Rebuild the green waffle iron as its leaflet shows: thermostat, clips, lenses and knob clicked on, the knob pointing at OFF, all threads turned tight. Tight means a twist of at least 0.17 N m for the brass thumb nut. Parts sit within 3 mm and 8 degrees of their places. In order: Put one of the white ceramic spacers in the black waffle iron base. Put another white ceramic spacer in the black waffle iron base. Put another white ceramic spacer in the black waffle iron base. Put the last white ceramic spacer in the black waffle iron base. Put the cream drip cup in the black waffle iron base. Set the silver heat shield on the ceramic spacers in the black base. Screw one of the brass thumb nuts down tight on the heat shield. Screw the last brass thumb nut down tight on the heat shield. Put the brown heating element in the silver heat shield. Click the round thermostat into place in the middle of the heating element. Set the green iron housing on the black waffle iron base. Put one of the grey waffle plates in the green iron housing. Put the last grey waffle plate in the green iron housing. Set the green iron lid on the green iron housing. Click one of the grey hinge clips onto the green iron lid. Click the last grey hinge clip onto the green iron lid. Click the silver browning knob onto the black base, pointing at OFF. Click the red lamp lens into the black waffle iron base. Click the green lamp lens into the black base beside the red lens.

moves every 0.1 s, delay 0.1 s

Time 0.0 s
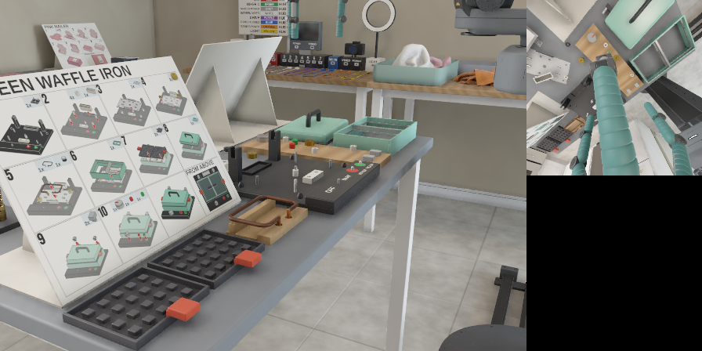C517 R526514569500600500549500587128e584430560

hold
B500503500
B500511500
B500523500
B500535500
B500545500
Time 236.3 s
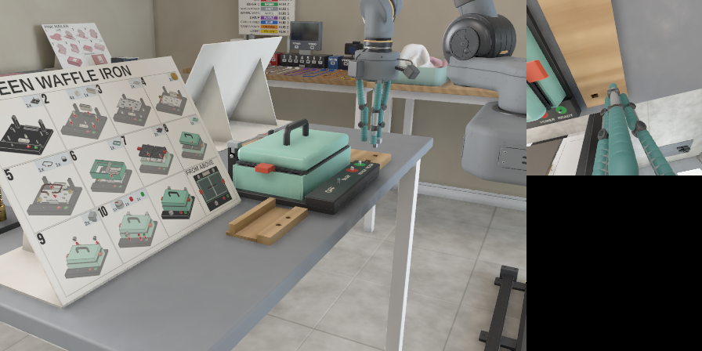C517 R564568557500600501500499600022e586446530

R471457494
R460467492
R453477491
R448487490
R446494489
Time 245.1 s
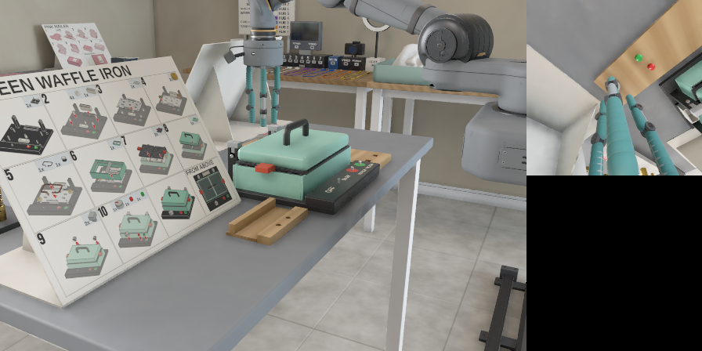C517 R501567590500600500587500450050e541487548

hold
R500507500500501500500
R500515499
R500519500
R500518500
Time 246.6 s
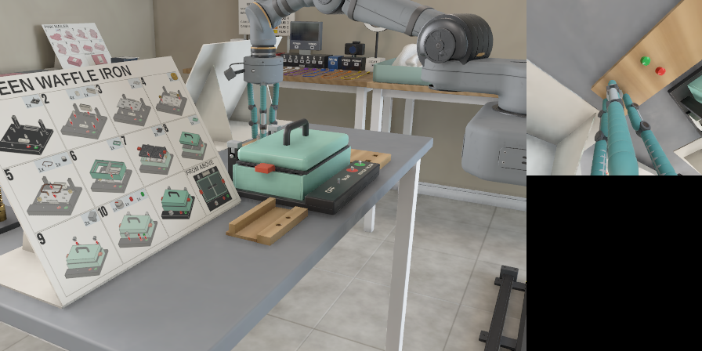C517 R501577590500600500586500449035e540490548

hold
hold
hold
R500487500
R500472499500499500500
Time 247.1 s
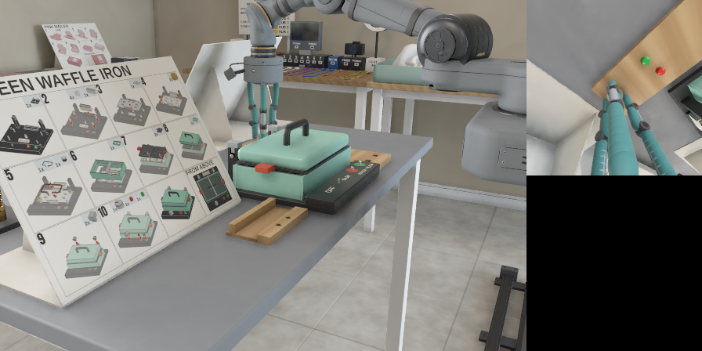C517 R501577590500600500586500449033e540490548

R501458496500497500500
R503451492500493500500
R506449485500486499500
R510453476499479499500
R514463468499471499500
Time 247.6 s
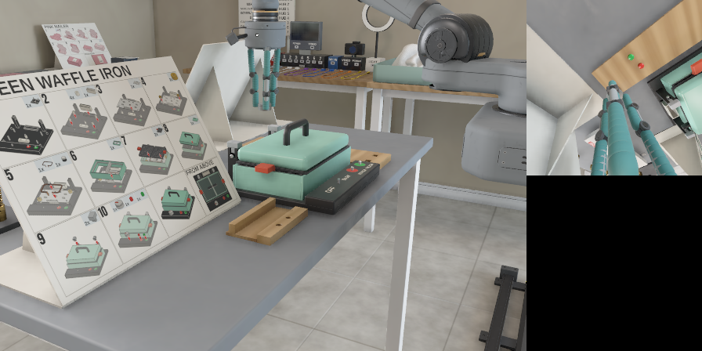C517 R502553586499600501593501463033e543478544

R516474461499465499500
R516485459499463499500
R516493459499462499500
R516499459499462499500
R516500459499462499500
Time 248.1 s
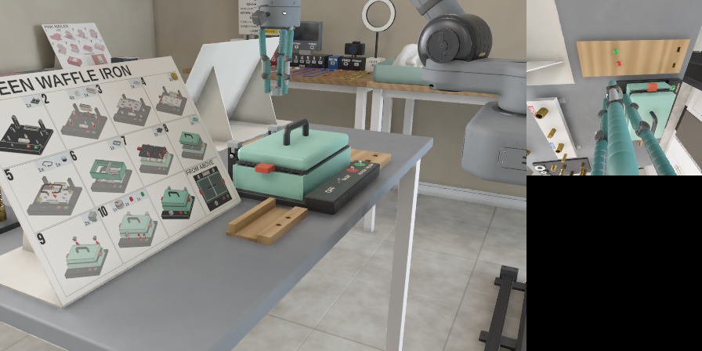C517 R509543568499600501598501520033e553458529

R516500458499463499500
R516500459499463499500
R516500460500463499500e520487480
R516500460499463499500
R516500460499463499500
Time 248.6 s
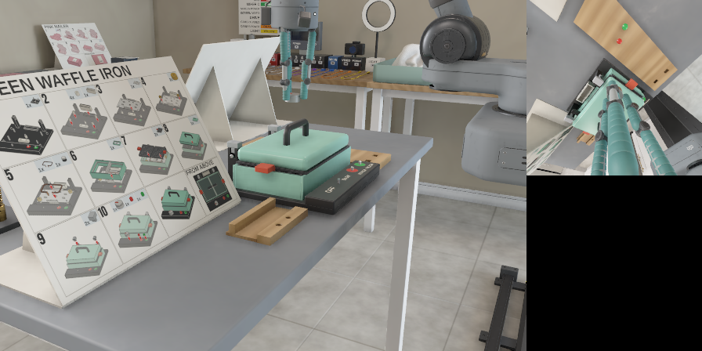C517 R517543544500600501557499583033e563447515

R516501460499463499500
R516501460499463499500
R516500460499463499500
R515500460499463499500
R515500460499463499500
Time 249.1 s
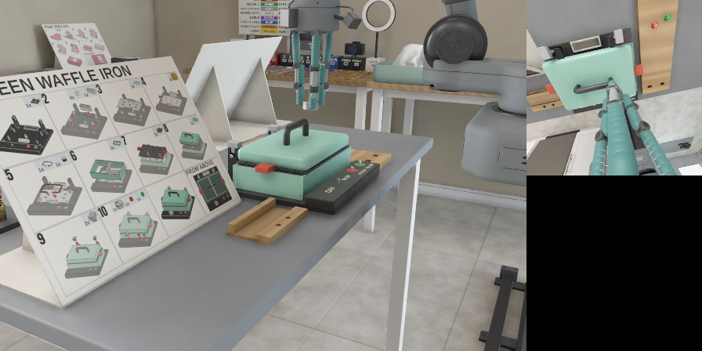C517 R526543522500600501490499600033e574443504

R515500461499463499500
R515502461499463499500
R515509461499464499500
R514517463499465499500
R511527470499472500500
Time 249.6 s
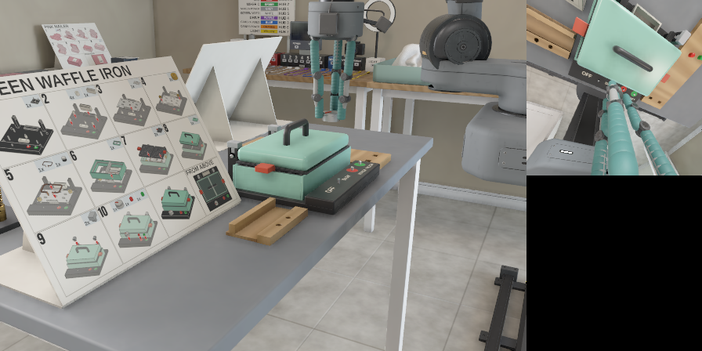C517 R533546501500600501429499571033e584442498

R508534479499481500500e483501500
R505537488499489500500e474503504
R502536495499495500500e470506504
R501529499e475507503
R500521500e482506502
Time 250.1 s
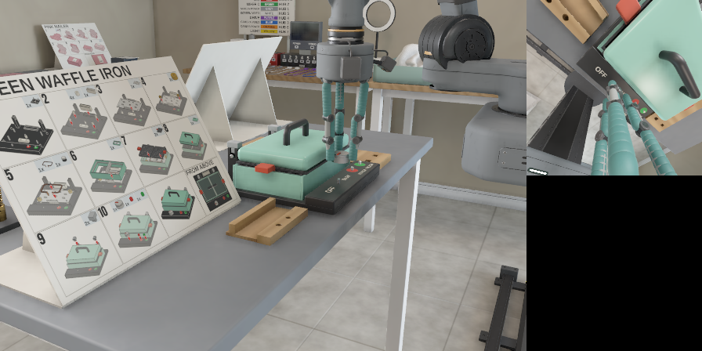C517 R536564493501600501413500549033e573443497

R500510500
R500503500
hold
R500500501500500500500
hold
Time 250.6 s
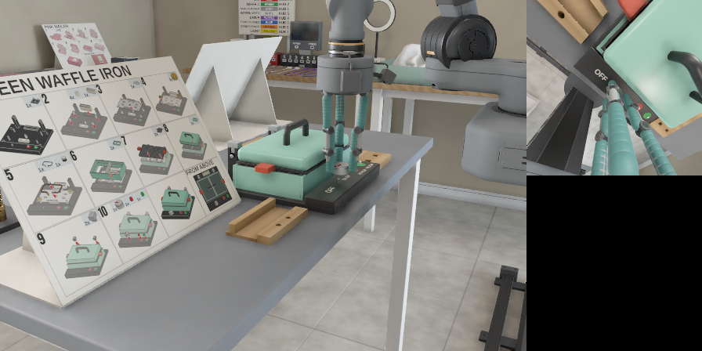C517 R536568493500600500413500550033e568445497

hold
hold
R499503500500501500500
R498507500500502500500
R498509500500502500500
R500510500500502500500e492505501
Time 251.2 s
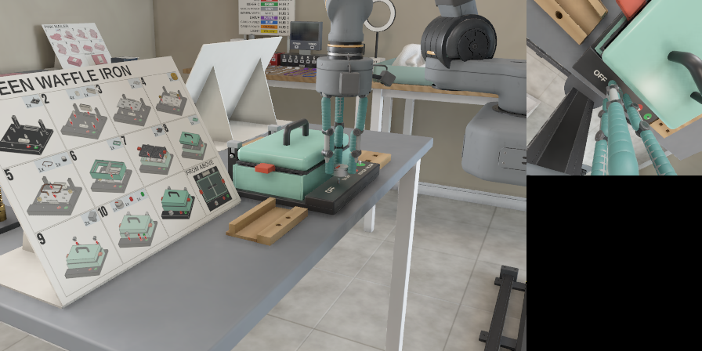C517 R536569493500600500414500551033e566445497

R500509500e494506502
R500509501e493505501
R500509501e494505501
hold
hold
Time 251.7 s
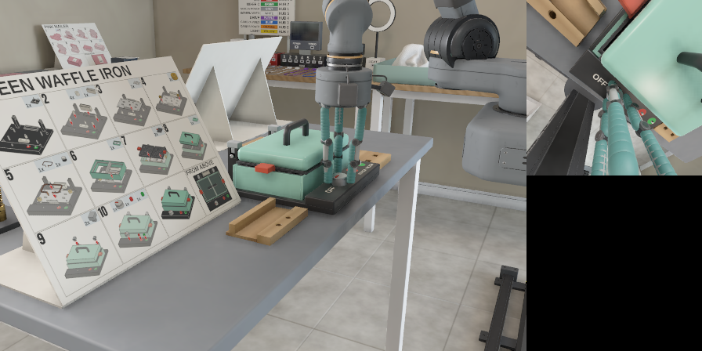C517 R536574492500600501415500552033e563448497

hold
R499503502
R499505502
R499506502
R499508502
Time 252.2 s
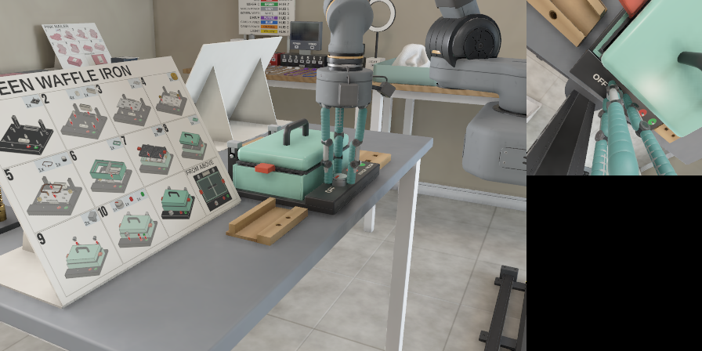C517 R536574492499600500415499552033e563448498

hold
hold
R500504501e500504501
R500500501e505502503
R500498501e504501502
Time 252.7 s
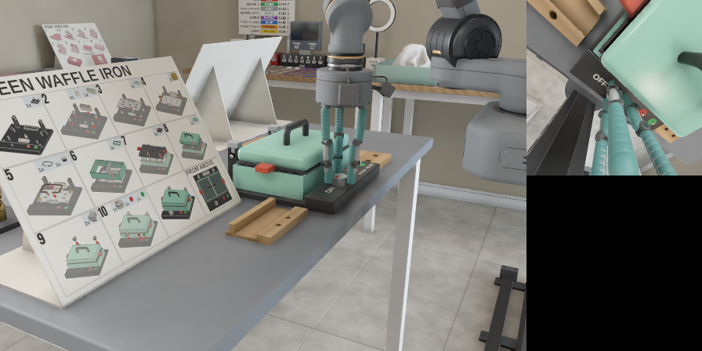C517 R536574492499600500415500552033e564448498

R500497501e503499501
R500496501e503499501
hold
hold
hold
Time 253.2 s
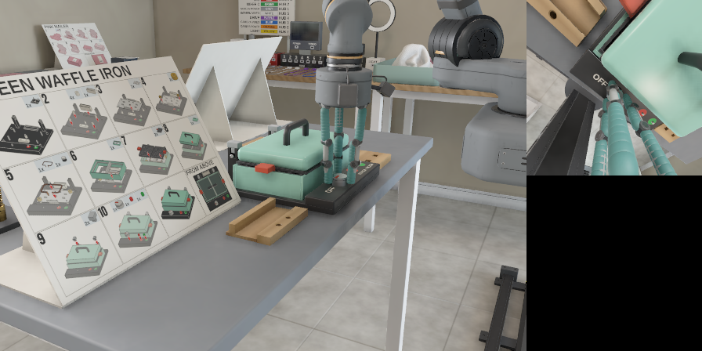C517 R536574492500600500415500552033e565449499

hold
R500498501
R500500501500500500510
R500500501500500500509
hold
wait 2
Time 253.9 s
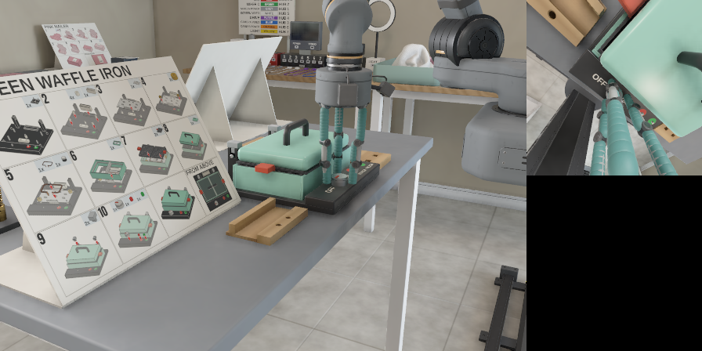C517 R536574493500600500415500552042e564449499

hold
R500487500e514497505
R499473501e526492509
R499460504500499500500e533488512
R498455509
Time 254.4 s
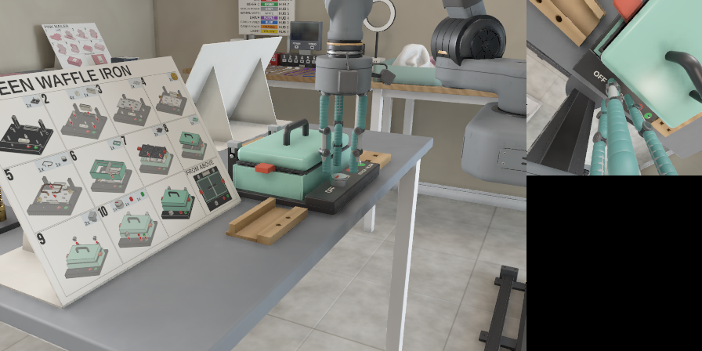C517 R536566493500600500415500552042e570447501

R495455519500499500500
R493460530500498499489
R491470540500497499500
R489480547500496499500
R488490551501496500500
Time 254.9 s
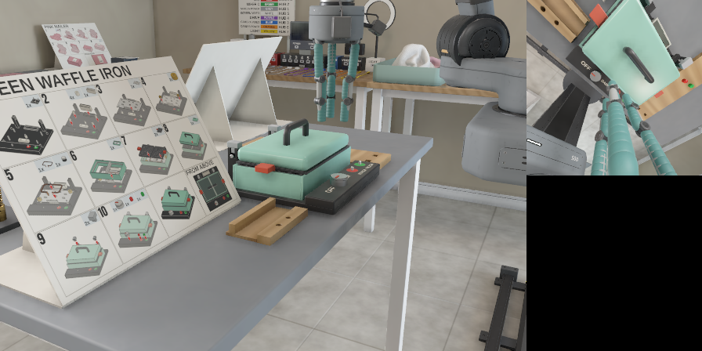C517 R533546507500600500413500549031e584443508

R487497553501496500500
R487500554501496500500
R487500554501496500500
R487500553501496500500
R487501553501496501500
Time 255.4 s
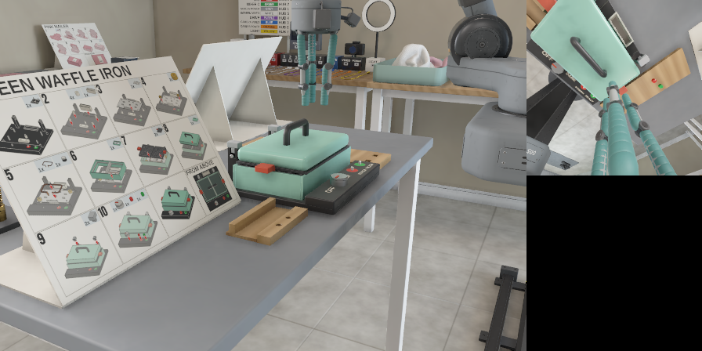C517 R526544535501600500409501542031e579446518

R487501553501496501500
R487503552501497501500
R488510549501497501500
R489518545501497500500
R491526535501497500500
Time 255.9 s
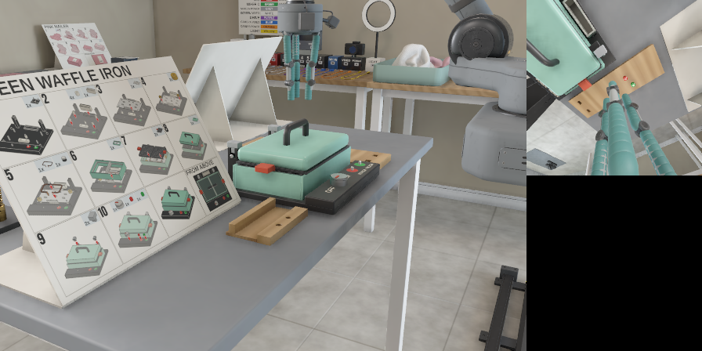C517 R521546560500600499407500536031e569454532

R493532524501498501500
R496535514
R498535507
R499529502
R499521500
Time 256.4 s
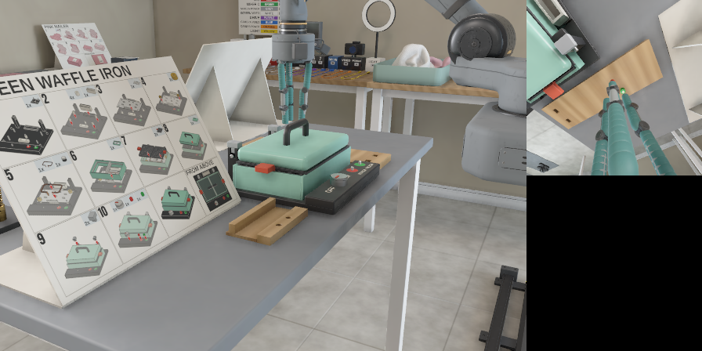C517 R518562572501600499406501533031e562464542

R500510500
R500503500
hold
hold
hold
R501511499
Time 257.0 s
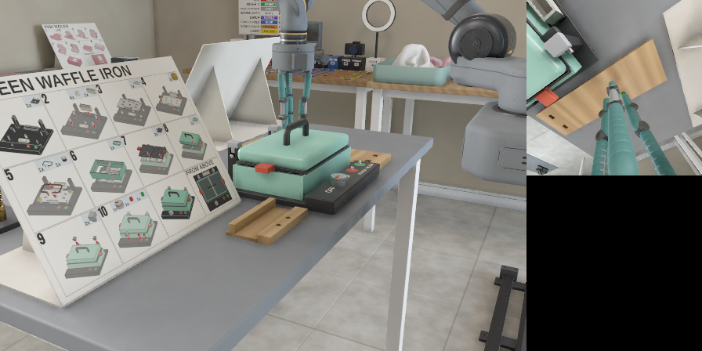C517 R518568573500600500406500533031e561466543

R502522499
R501525499
R500521500
R500512500
R500504500
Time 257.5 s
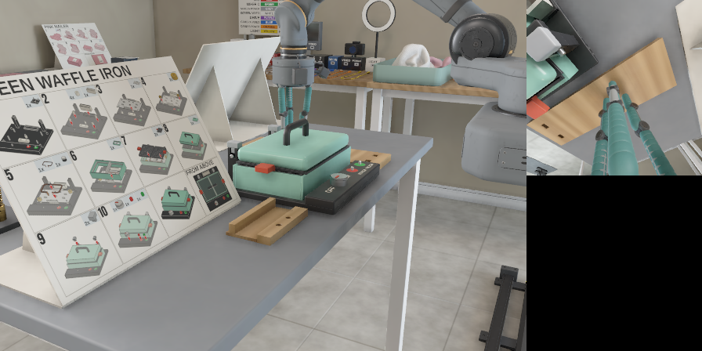C517 R519577572500600500406500533031e558470544

hold
R500500500500500500476
R500500500
hold
hold
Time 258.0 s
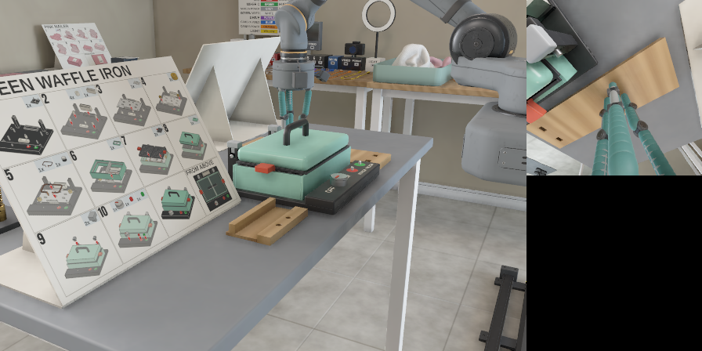C517 R519578572500600500406500533023e558470545

hold
hold
hold
hold
hold
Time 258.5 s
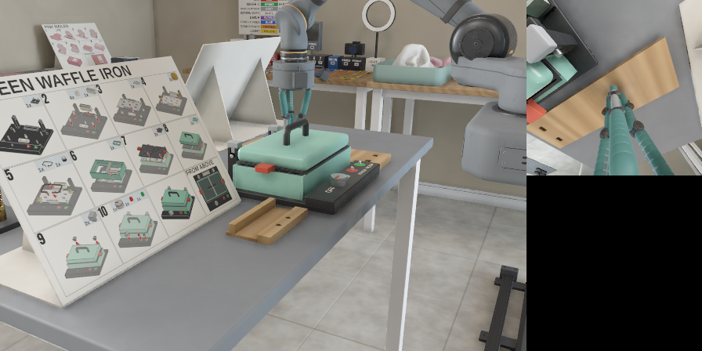C517 R519578572500600500406500533014e558470545

hold
R500488500
R500474500
R500462500
R501456498
R504457492
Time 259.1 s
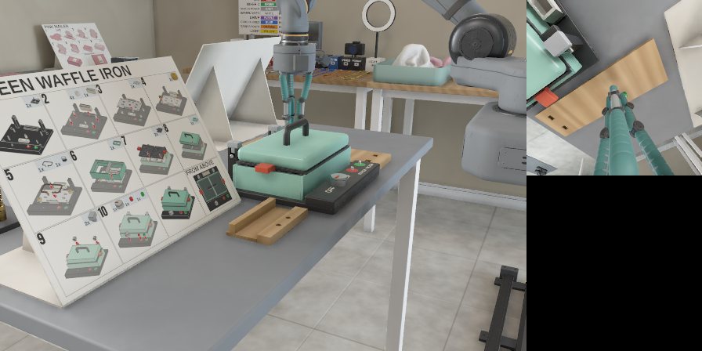C517 R519566572499600500406499533014e561465542

R508463484500501499500
R514478471500502499500
R520492460500504499500
R523500454499504499500
R524500453499504499500e524485479
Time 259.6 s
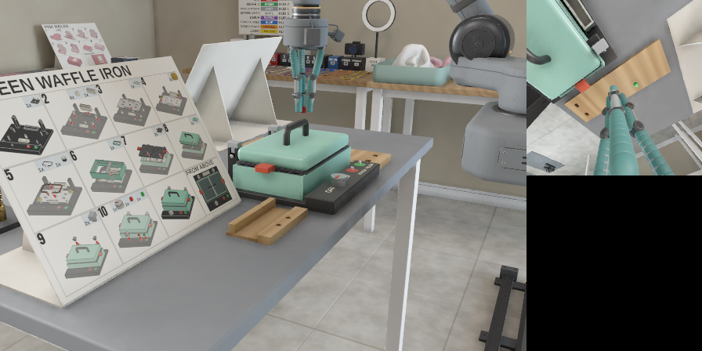C517 R525553558499600501407499537014e570454532

R524500453499504499500e524487479
R524500454499504500500
R523501453498504500500
R523500453499504499500
R523500454499504499500
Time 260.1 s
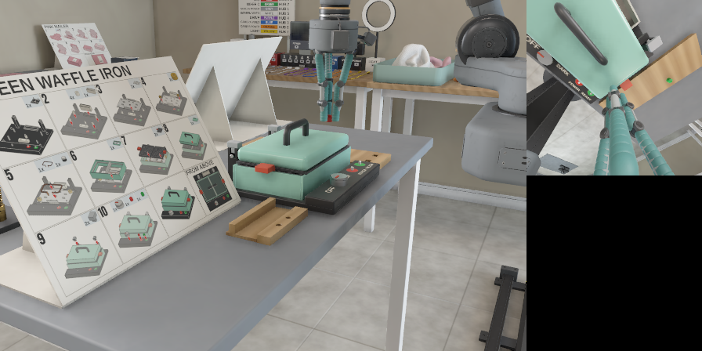C517 R537553533499600501410499544014e583446520

R522502455499504499500
R517510464499503499500
R512518475499502499500
R506527488
R502531497e481510504
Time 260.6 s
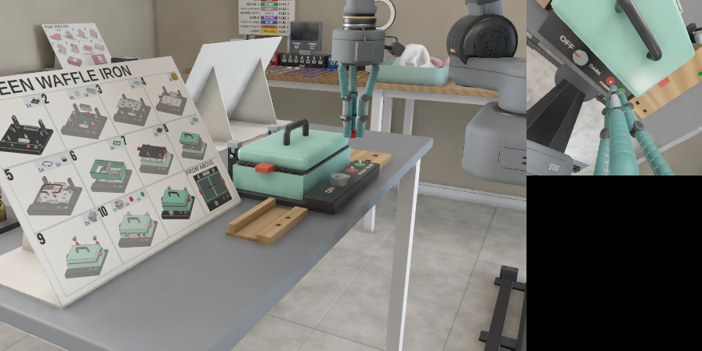C517 R546559514500600501413499549014e589443512

R500526500e484513505
R500518500e489509502
R499509500
hold
R500500500
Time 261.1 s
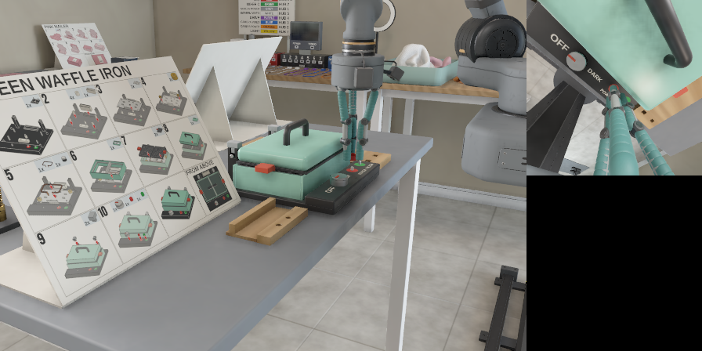C517 R546569514500600500413500549014e581448513

hold
hold
hold
hold
R501503500500501500500
R501507500
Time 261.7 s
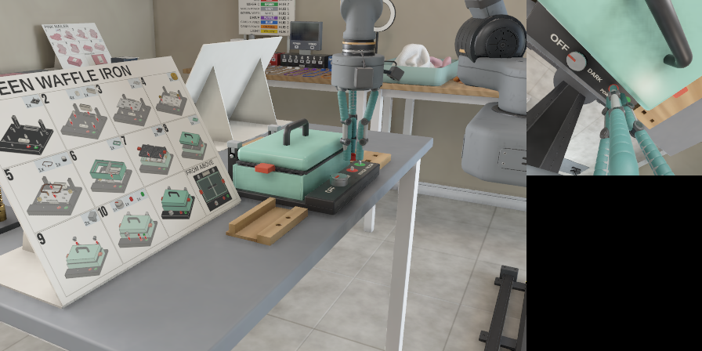C517 R546569514500600500413500549014e581448513

R500509500
R500509500
R500508500
R501507500
R500505500
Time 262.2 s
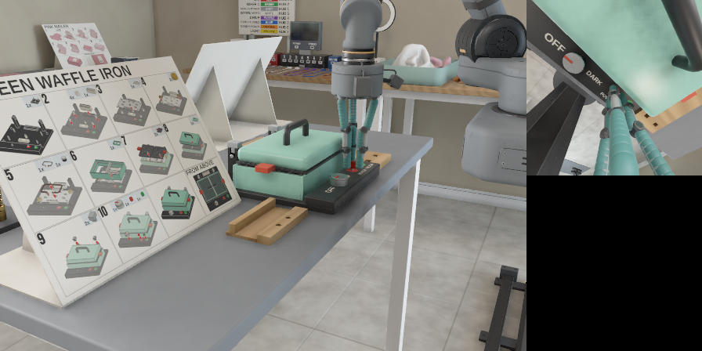C517 R546574514500600500413500549014e577449513

hold
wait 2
R500503500
R500505500
R500506500
R500507500
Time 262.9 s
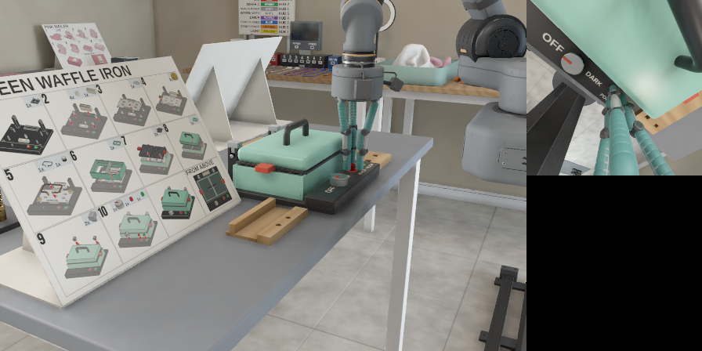C517 R546575514500600501413499550014e576450513

hold
hold
R500503500
R500500500
R500498500
R500497500
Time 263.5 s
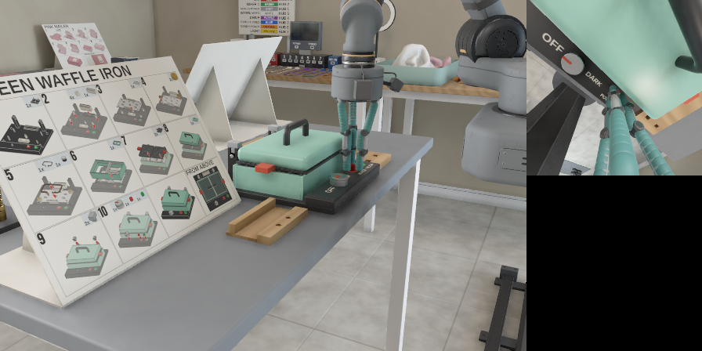C517 R546575514500600500413500550014e576450513

R500496500
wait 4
R500498500
R500500500500500500510
R500500500500500500509
hold
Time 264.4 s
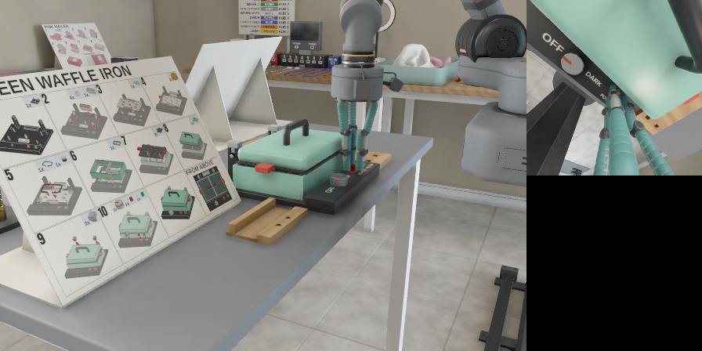C517 R546575514500600500413500549017e576450513

hold
hold
hold
R501488500
R500474500
R500461500
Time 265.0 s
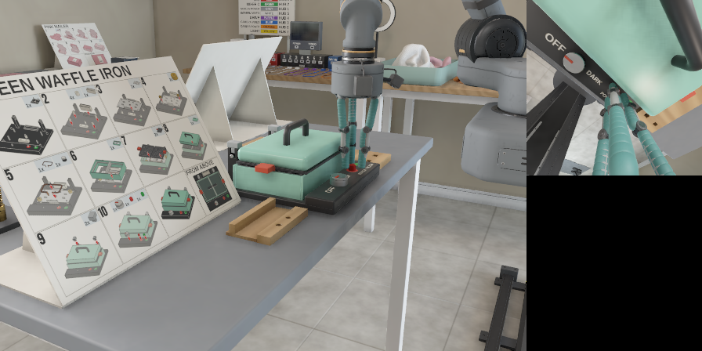C517 R546571514500600500413500549023e577449513

R499456503500500500508
R493460516
R488471530
R483485542
R481495548
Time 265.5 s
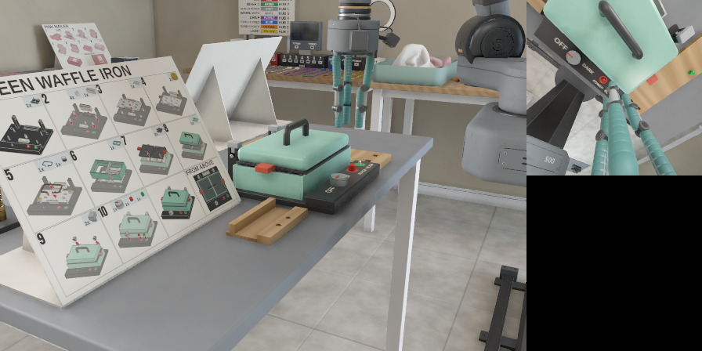C517 R543552522499600500413499550031e591444515

R481500550
R480501550
R480501550
R480500550
R480500550
